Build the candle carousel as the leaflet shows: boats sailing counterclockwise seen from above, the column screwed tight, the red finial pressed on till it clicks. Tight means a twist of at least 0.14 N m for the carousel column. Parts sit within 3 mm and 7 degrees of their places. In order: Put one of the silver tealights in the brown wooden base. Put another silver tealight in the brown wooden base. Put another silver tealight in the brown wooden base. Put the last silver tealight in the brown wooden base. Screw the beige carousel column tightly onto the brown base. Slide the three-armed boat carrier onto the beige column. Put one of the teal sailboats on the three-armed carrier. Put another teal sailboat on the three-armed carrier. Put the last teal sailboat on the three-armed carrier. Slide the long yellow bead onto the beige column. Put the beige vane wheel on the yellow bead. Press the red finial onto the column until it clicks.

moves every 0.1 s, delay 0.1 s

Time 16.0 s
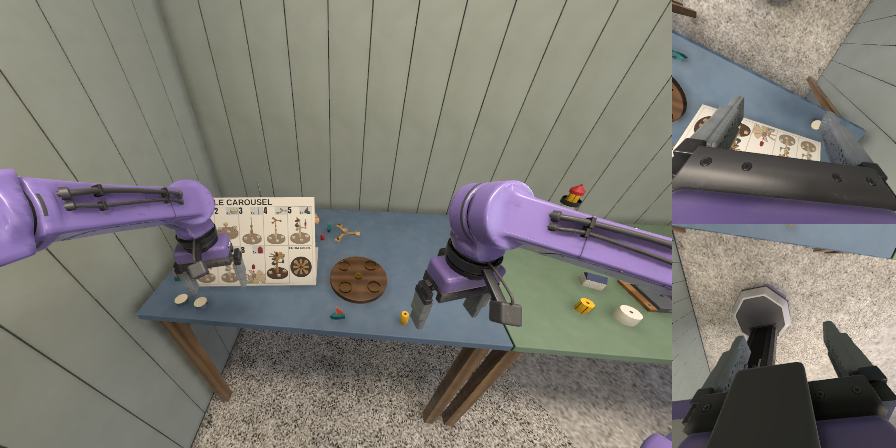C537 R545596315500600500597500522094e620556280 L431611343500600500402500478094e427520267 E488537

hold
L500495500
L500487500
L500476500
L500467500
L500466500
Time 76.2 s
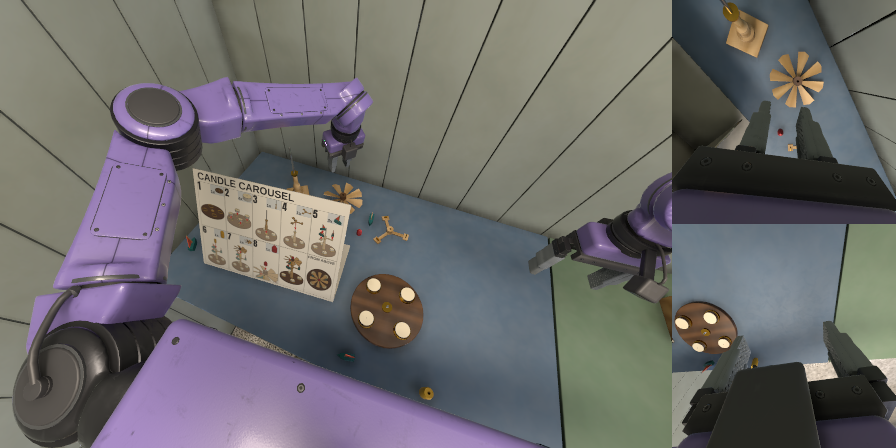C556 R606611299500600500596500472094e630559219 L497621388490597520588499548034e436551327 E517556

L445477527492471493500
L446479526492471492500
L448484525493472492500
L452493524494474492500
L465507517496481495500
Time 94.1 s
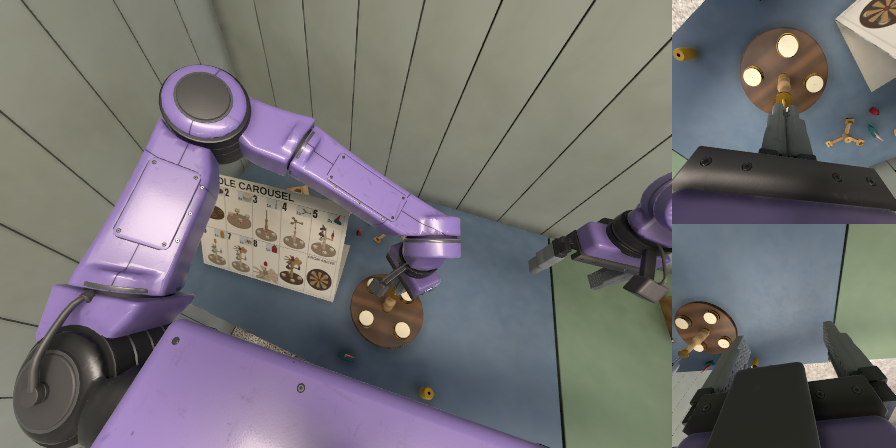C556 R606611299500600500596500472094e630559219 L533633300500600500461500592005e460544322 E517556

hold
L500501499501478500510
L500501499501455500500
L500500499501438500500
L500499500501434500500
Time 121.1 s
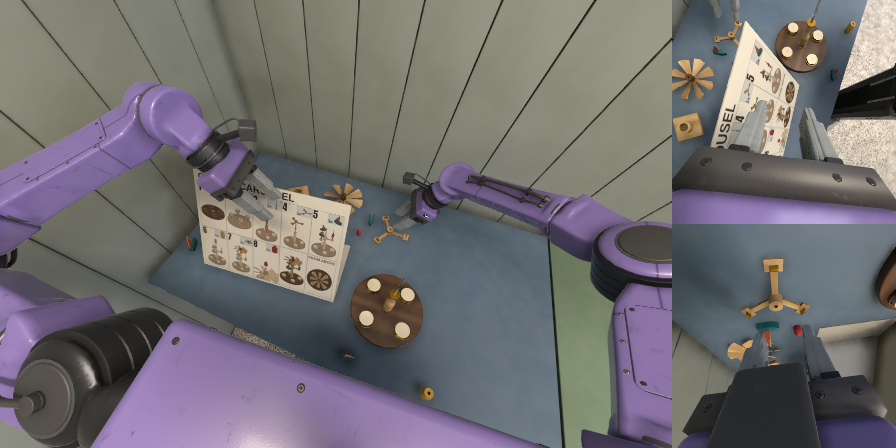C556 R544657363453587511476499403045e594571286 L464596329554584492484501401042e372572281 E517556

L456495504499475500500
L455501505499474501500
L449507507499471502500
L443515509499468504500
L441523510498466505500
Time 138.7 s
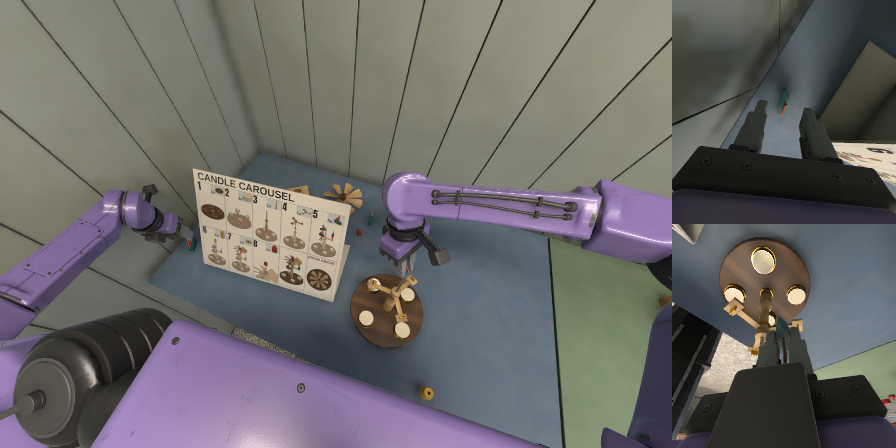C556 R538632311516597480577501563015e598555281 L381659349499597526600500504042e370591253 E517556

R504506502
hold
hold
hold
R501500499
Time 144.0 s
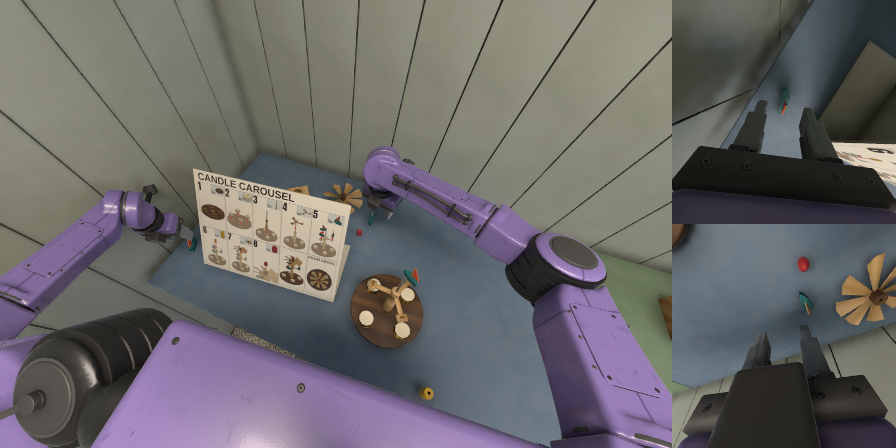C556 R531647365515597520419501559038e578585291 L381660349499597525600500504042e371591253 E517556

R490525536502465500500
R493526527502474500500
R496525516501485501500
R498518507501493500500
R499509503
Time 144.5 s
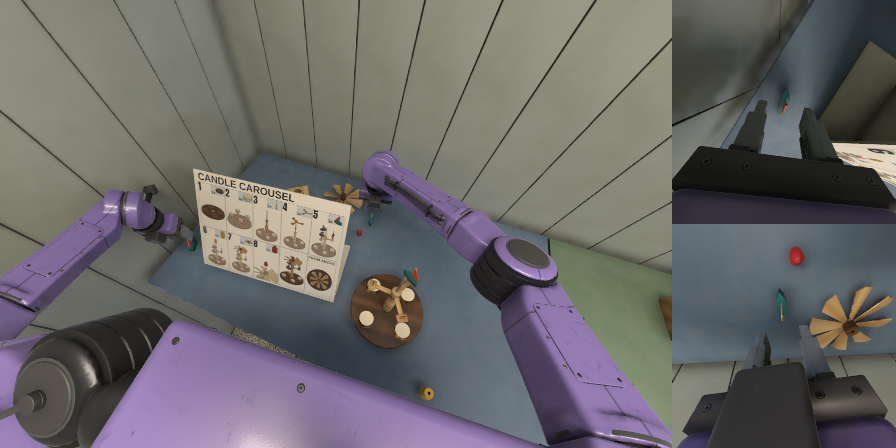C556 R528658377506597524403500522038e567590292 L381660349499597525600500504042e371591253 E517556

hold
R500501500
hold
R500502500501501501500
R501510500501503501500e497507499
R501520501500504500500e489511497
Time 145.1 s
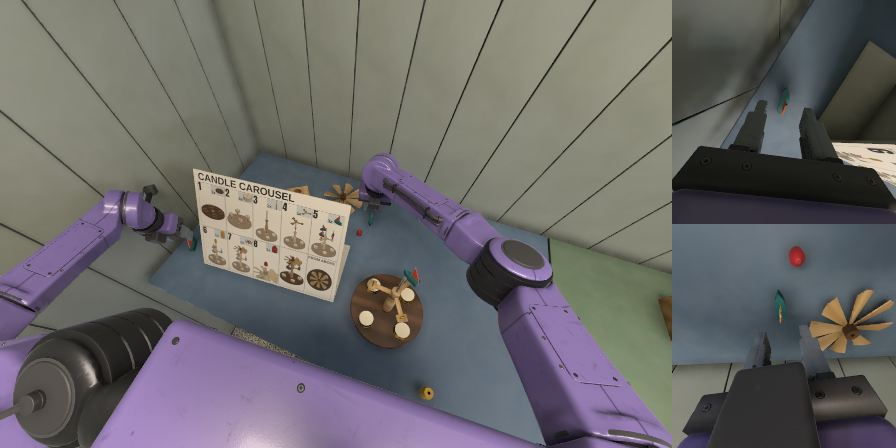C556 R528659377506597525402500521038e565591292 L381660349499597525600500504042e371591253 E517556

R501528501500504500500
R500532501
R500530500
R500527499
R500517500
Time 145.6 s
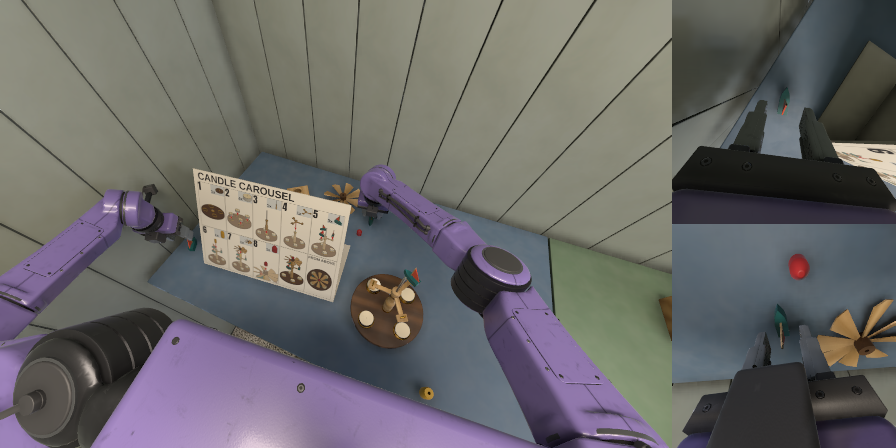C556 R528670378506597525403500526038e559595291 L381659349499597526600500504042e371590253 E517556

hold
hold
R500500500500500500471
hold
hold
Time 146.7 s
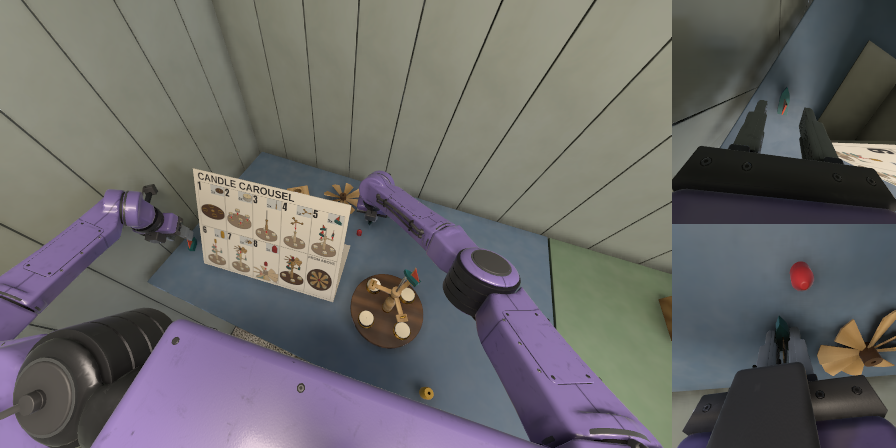C556 R528673378506597525403500526015e557596290 L381659349499597525600500504042e371591253 E517556

R505451482e550485499
R508449469499502500500e557485494
R511453459499502500500e557484491
R512458451499503500500e555484487
R512462448499503500500e550484484
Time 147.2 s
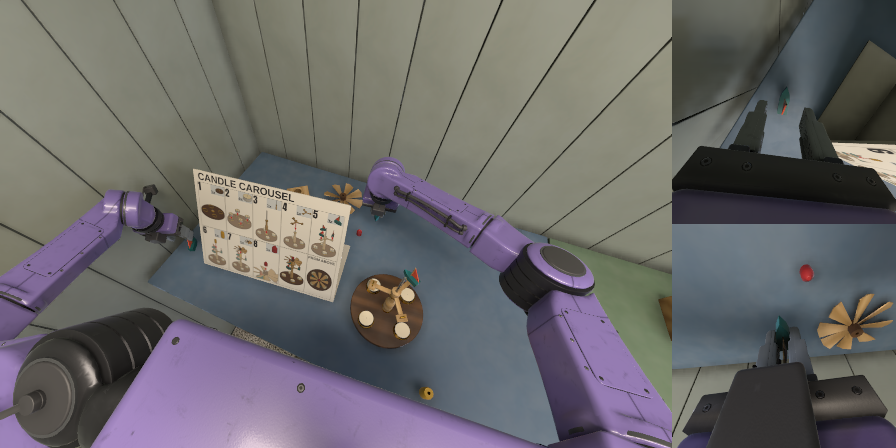C556 R531653367507596526404499528015e578591289 L381660349499597525600500504042e371591253 E517556

R511464446498503500500e543482484
R508466445498503499500e537481484
R503469443498503499500e531480485
R497474441499503499500e525480487
R490480439499503500500e518481490
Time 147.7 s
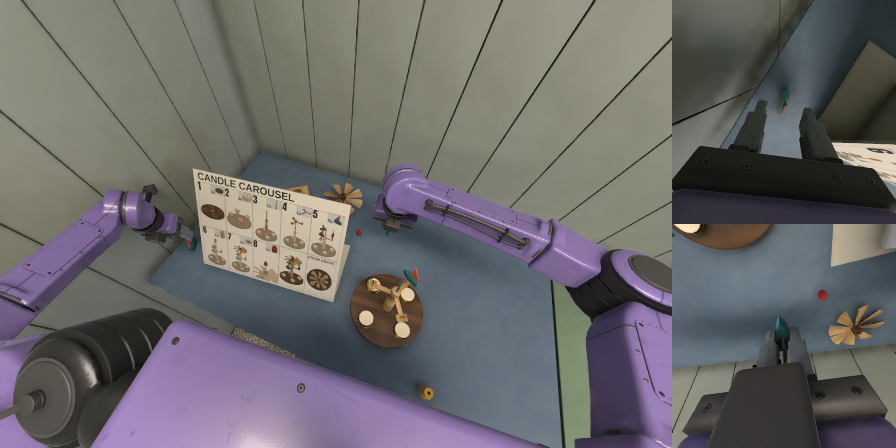C556 R534637343508596526405499532015e598583282 L381659349499597525600500504042e371591253 E517556

R484485439498503500500e510483495
R478491440498503500500e500486501
R473496441498504500500e494487506
R469500442499503500500e486487511
R470502446499503500500e480487514
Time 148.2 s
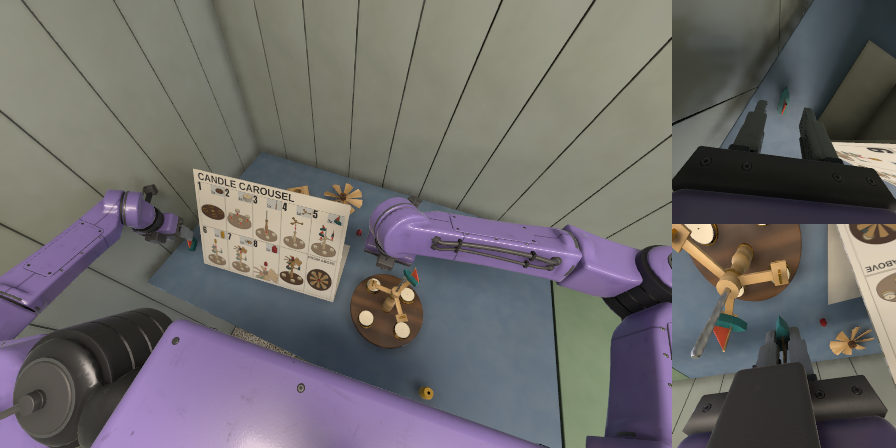C556 R526632317509597525407499537015e602576280 L381660349499597525600500504042e370590254 E517556

R476507457e481495512
R484511472
R492510486500501500500
hold
R499502498
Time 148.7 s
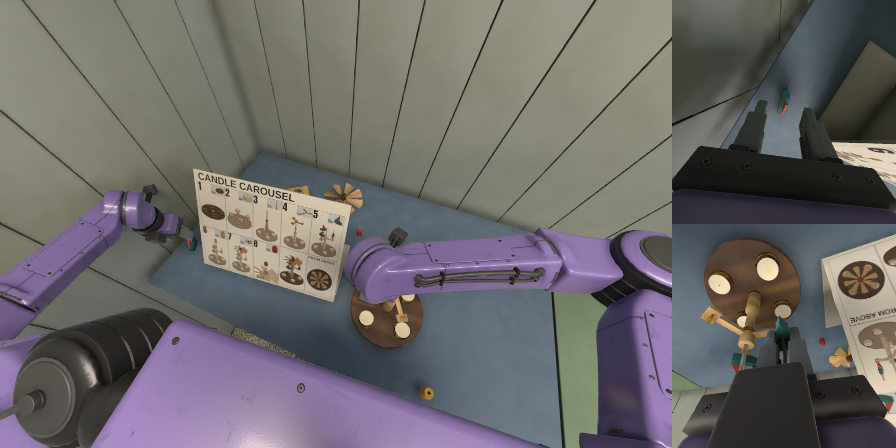C556 R518635302510597524408500539015e596574284 L381660349499597525600500504042e371590253 E517556

hold
hold
R500500500
R501501502
R502501504
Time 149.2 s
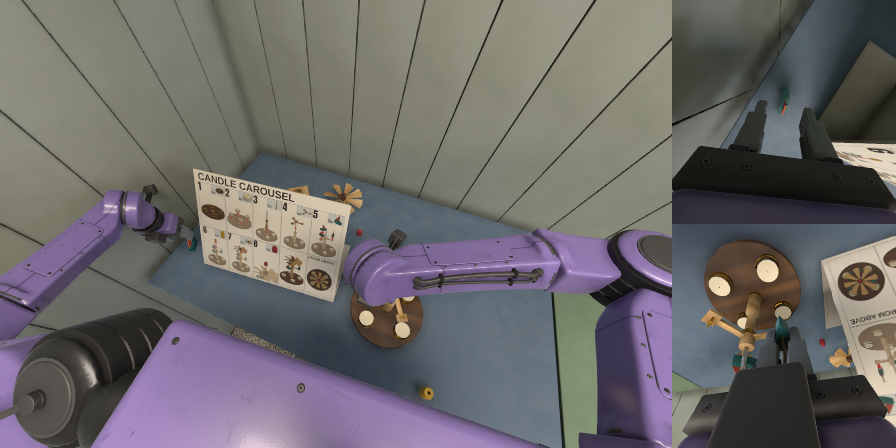C556 R518636302510597524408500539015e596574285 L381660349499597525600500504042e371590253 E517556

R503501505
R503501506
R503501506500499500500
R503501506
R503501506
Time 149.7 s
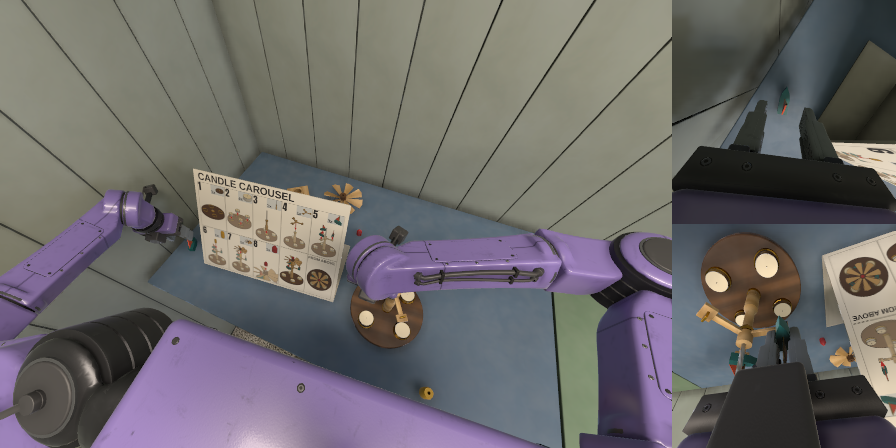C556 R519636304510597524408500538015e597574284 L381660349499597525600500504042e371590253 E517556

R503501506
R503502505
R502503504
R501504503
R501505502
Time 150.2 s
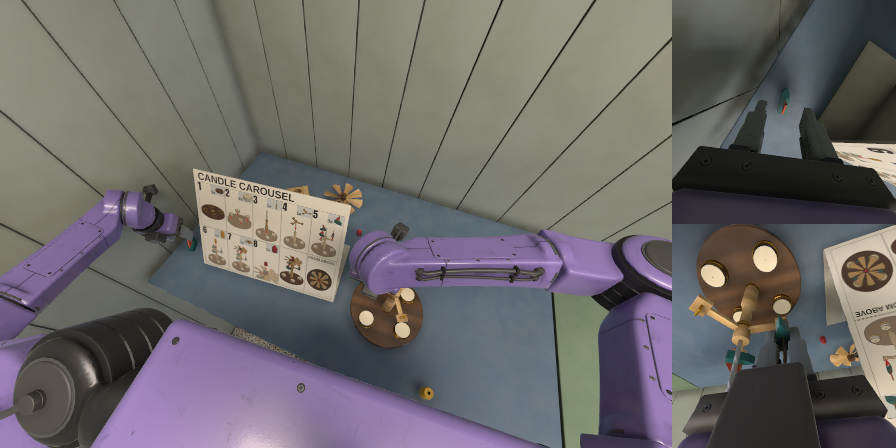C556 R520637306510597524408500538015e598575283 L381660349499597525600500504042e371590253 E517556

R501506501e500508499
R500506500
R500506500
R500506500
hold
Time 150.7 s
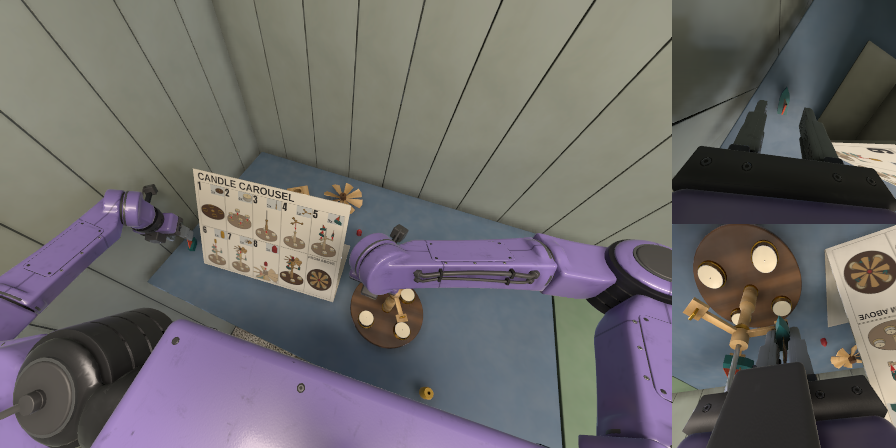C556 R520640307510597524408500538015e598578283 L381659349499597525600500504042e371590253 E517556

hold
hold
L501509501
L501519503
L501528503
L500532502
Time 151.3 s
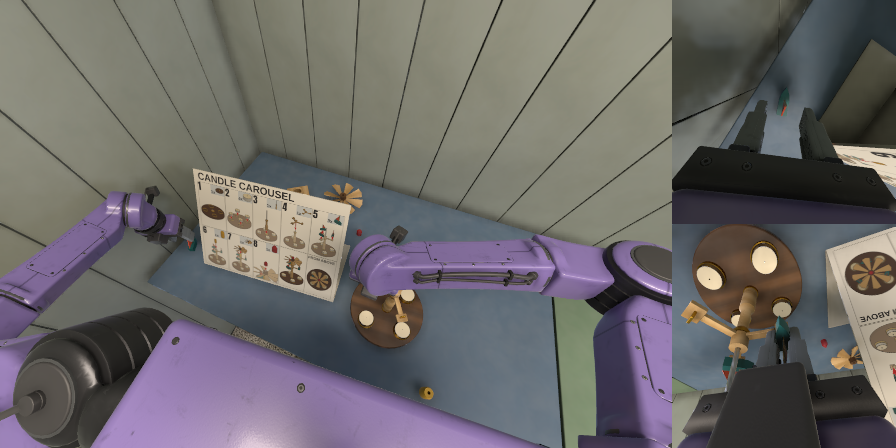C556 R520640307510597524408500538015e598578283 L381662350499597525600500503042e371591255 E517556

L500530500
L500526500
L500516500
hold
hold
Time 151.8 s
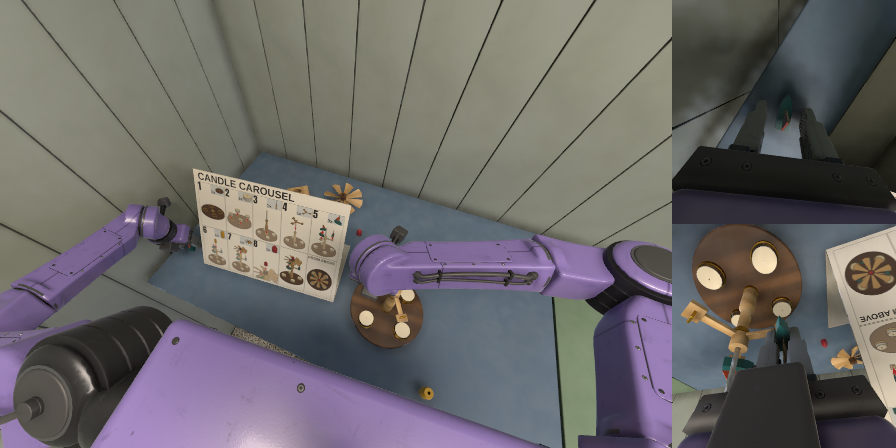C556 R520640307510597524408500538015e598578283 L381674350499597525600500504042e371592258 E517556

R500500499500500500512 L501500499500500500468
hold
hold
hold
hold
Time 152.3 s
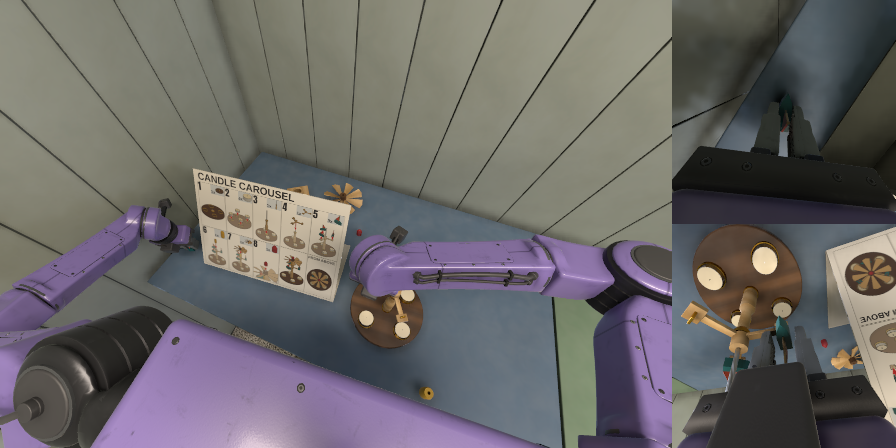C556 R520640307510597524408500538027e598578283 L381675350499597525600500504015e371593258 E517556

hold
R500488500 L500487500
R501475501500500500503 L501473499500501500500
R505458502e507474498 L506457494500504500500
R512449504500500500505e512470492 L513448487500509500500e500494489
R526450508e522473483 L520443480500514500500
R538459513500500500504e531482475 L525442476500518500500
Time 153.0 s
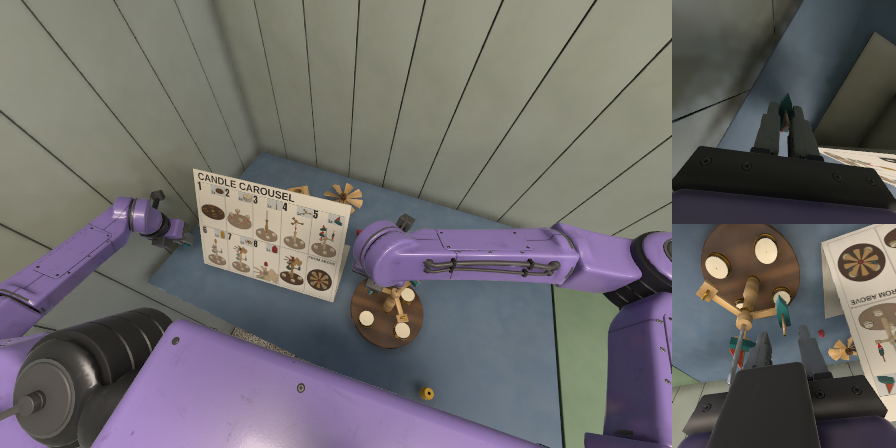C556 R522628307510596525408499538035e600570282 L383662348500597526600500499016e371591253 E517556

R544476515e532495472 L532445476500520500500
R545492516499500500505e529504472 L539448480499521500500
R546503516e528513471 L547454486499522500500
R548509518500500499504 L553459491499523500500
R553511520 L558463495499524500500
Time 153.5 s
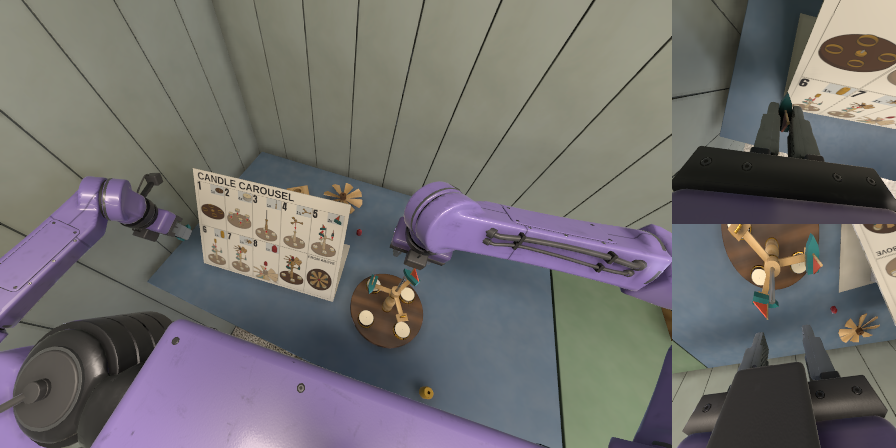C556 R539618314509597524407499538044e613568271 L397638339507596525596500471016e371587245 E517556

R557512521 L561466498499524499500
R561512521e522514464 L563469501499524499500
R561512521e518515466 L563472503500523499500
R561513522 L559476503500521500500
R560513522 L554479504500519499500
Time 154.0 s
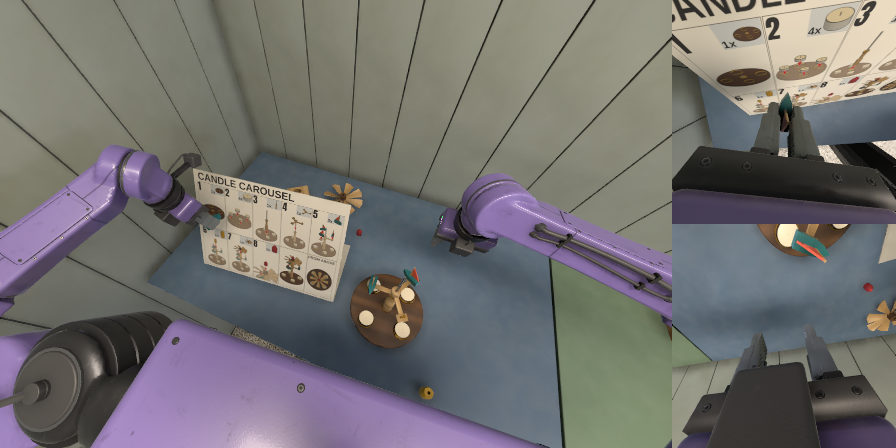C556 R564623323509597524407500538048e623575256 L423624339515597520579500439016e369582259 E517556

R558517521 L549482504500517499500
R553520519 L548484503500516499500
R538525513e503512489 L553484502500517499500
R521526507 L559484499500519499500
R508519503 L564485496500520500500
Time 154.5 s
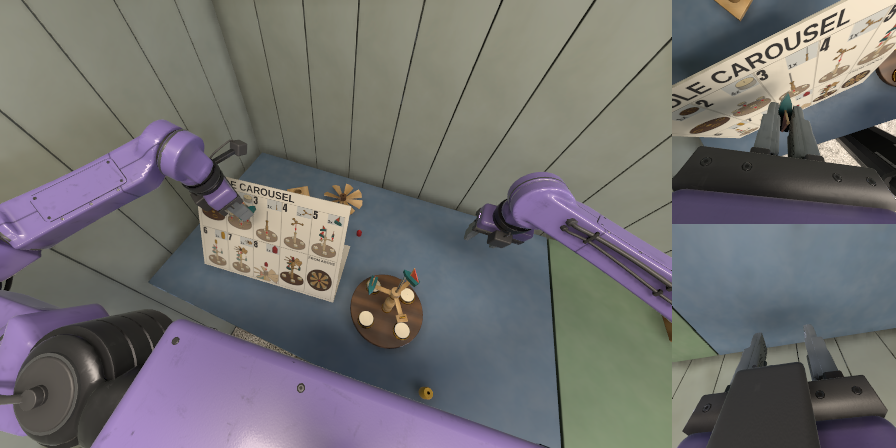C556 R588632332510597524407500538048e627579247 L446616340520597515560500420016e371574279 E517556

R502510501 L566487491500519500500
L566491485500518499500
L565495480500516498500
L563499474500514498500e538482541
L561503469500513499500
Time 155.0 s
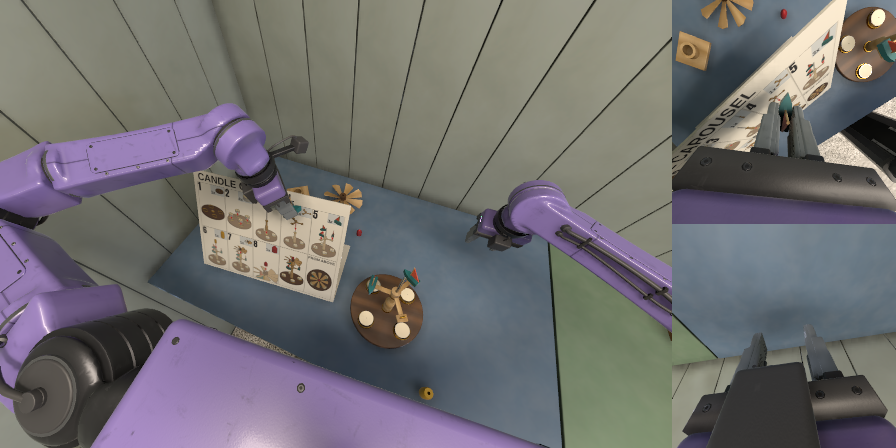C556 R590636332510596524407500538048e626581246 L474611336523597509536500407016e383560301 E517556

L558508463500511499500
L555512460500509499500
L550515456500506499500
L547518454500504499500
L545520452499503499500
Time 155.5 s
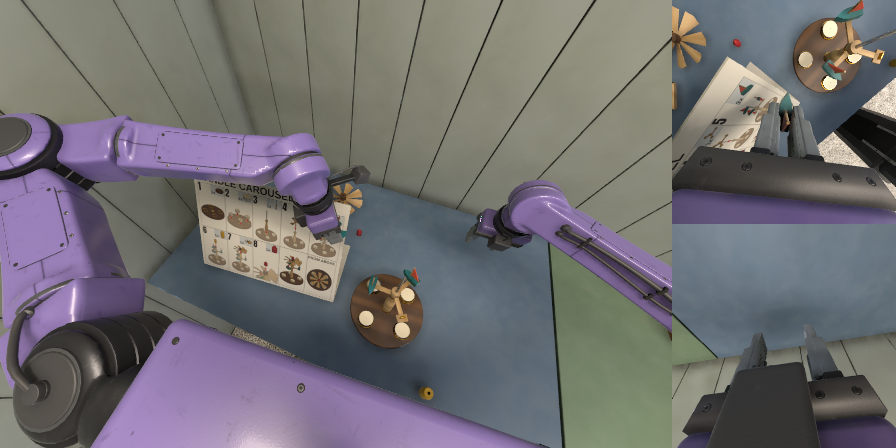C556 R590636332510596524407500538048e626581246 L499614320524597505521500402016e402554317 E517556

L544521451499503499500
L543521451
L543521451500503499500
L541524453e565511512
L538526456500502499500
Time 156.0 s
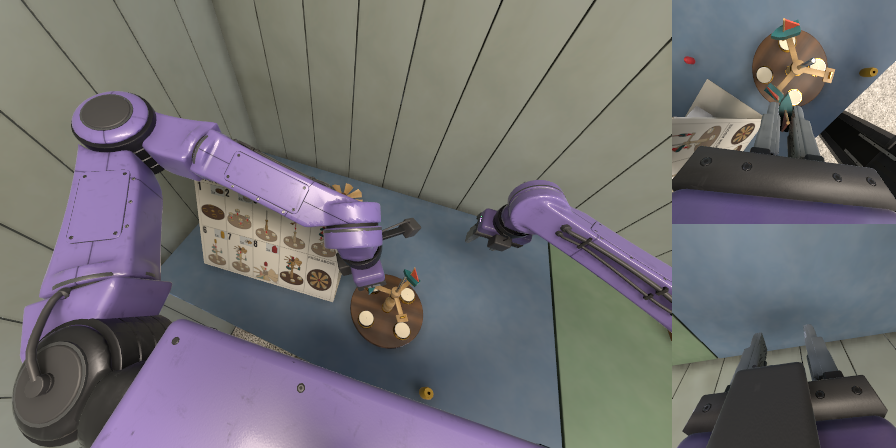C556 R590636332510596524407500538048e626581246 L519623299525597504517500401016e428553327 E517556

L527529469
L516529482500501499500
L506521493
hold
hold
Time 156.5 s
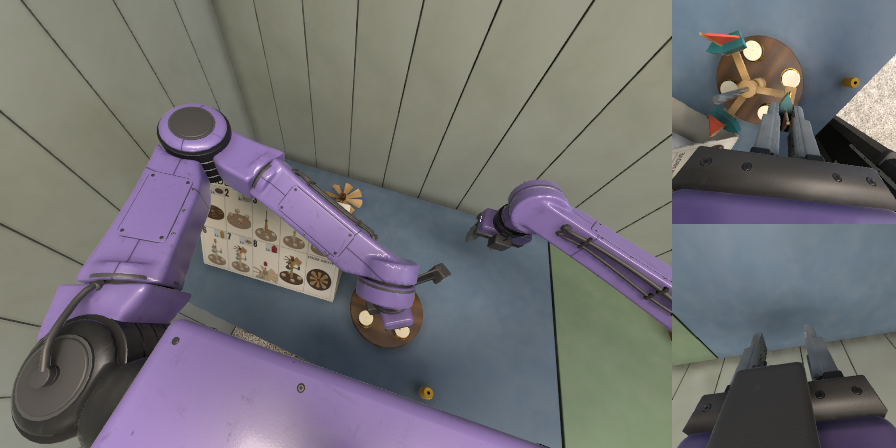C556 R590636332510596525407500538048e626581246 L529635287525597503514500401016e447559329 E517556

hold
hold
L501501500
L503501500
L505501499
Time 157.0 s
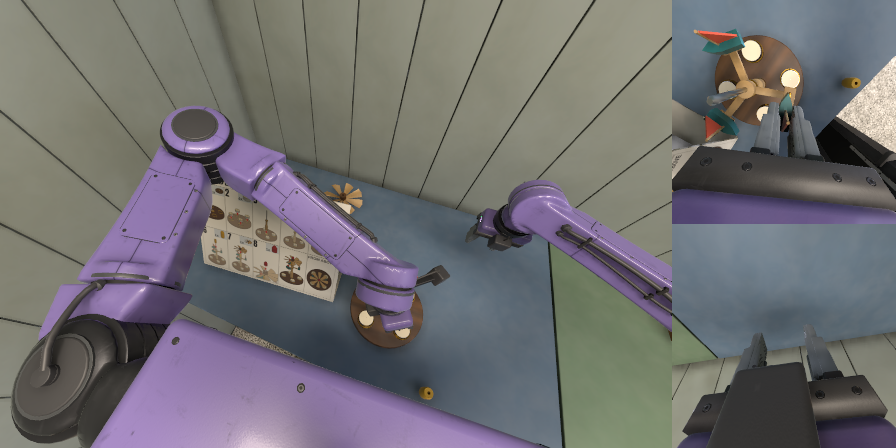C556 R590636332510596525407500538048e626581246 L530635287525597503514500401016e448560329 E517556

L506501499
L506501499
L506502500
L506502500
L506502500
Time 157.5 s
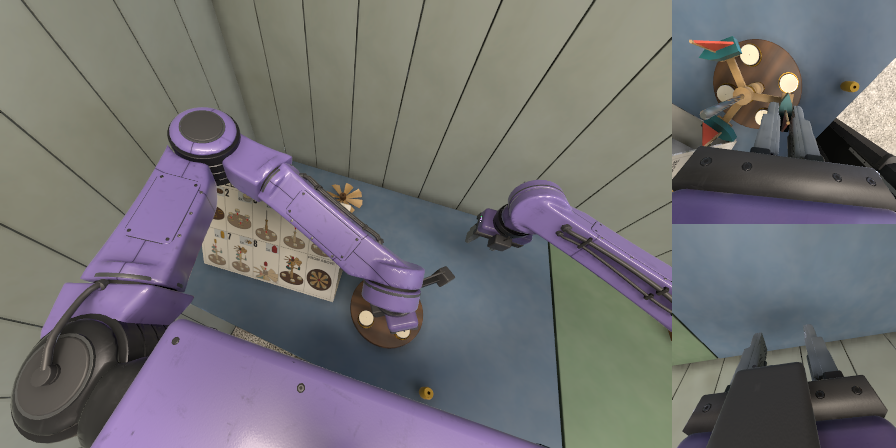C556 R590636332510596524407500538048e626581246 L532636287525597503514500401016e450560329 E517556

L505502499
L505502499
L504504499
L503505500
L501506500
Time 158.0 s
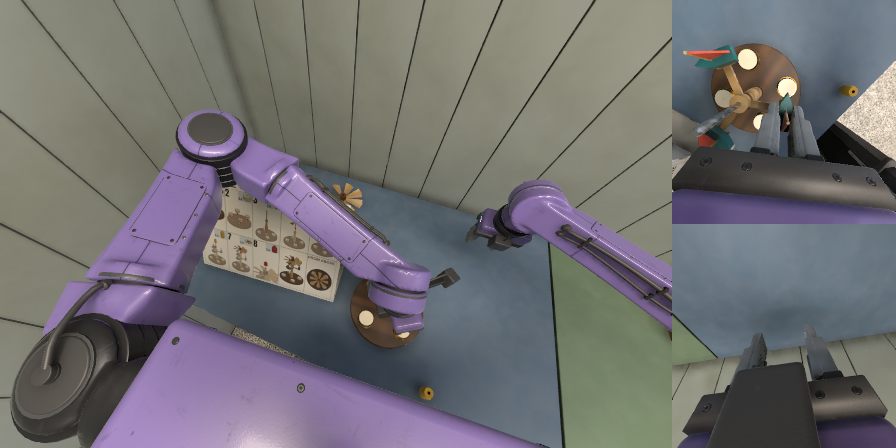C556 R590636332510596524407500538048e626581246 L534637287525597503514500401016e453561329 E517556

L500506500
L500506500
L500506500
L500505500
hold
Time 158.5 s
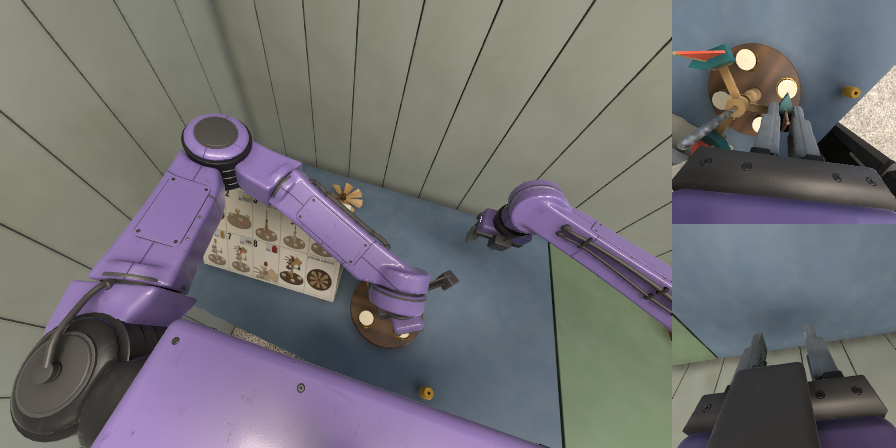C556 R590636332510596524407500538048e627581246 L535640287525597503514500401016e453563329 E517556

hold
hold
L500500500500500500512
hold
hold
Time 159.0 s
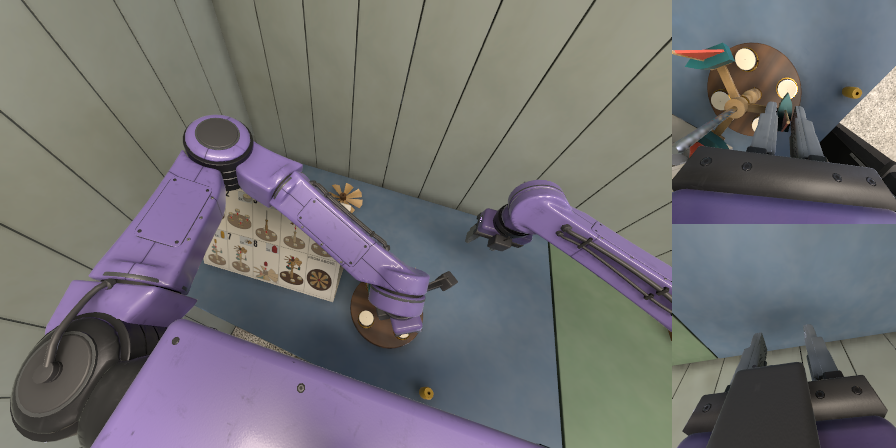C556 R590636332510596524407500538048e626581246 L535641287525597503514500401028e454563329 E517556

hold
L500498500
L500488500
L500475499500500499503
L501460497500501498500
L503451493500503497506
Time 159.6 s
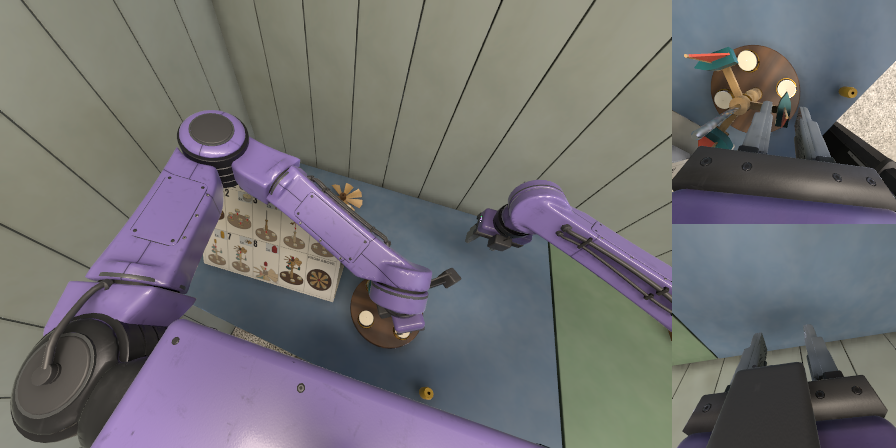C556 R590636332510596524407500538048e626581246 L535635286526596503514500401031e453561328 E517556

L507459485500507493500
L511476478501510489504
L513498475501511487500
L513514475500511487505
L513525473499511486500
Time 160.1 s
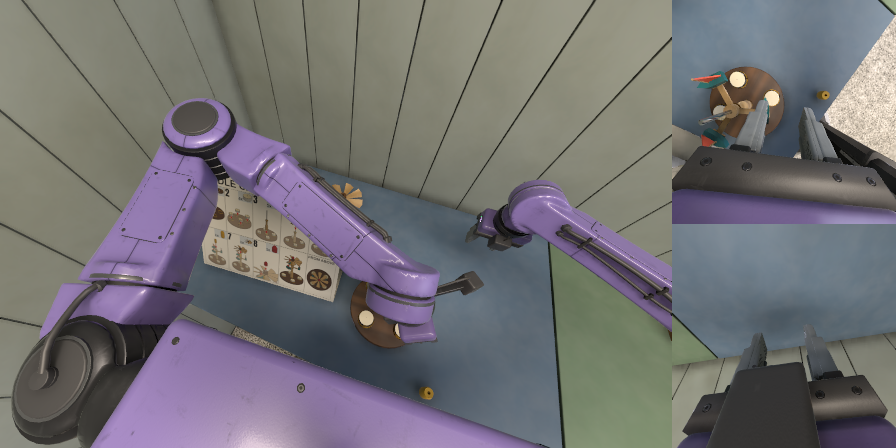C556 R590636332510596525407500538048e627581246 L539624279539592501502500400046e451557328 E517556

L515531469499513484500
L515534466498514483500
L515535465498515483503
L515535465497514483500
L515536465496514483500
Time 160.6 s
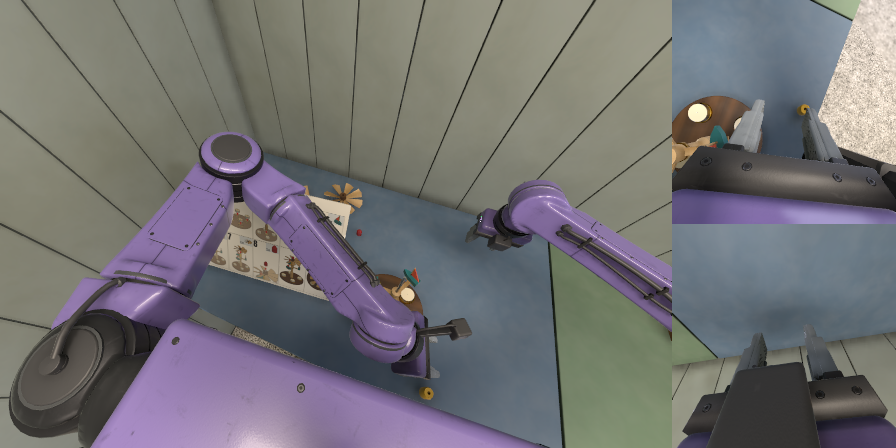C556 R590636332510596524407500538048e626581246 L546637265558581489482500402048e455570329 E517556

L514536465495514483500
L512536467495514485500
L508534475496510489500
L504531485498506493500
L501521494
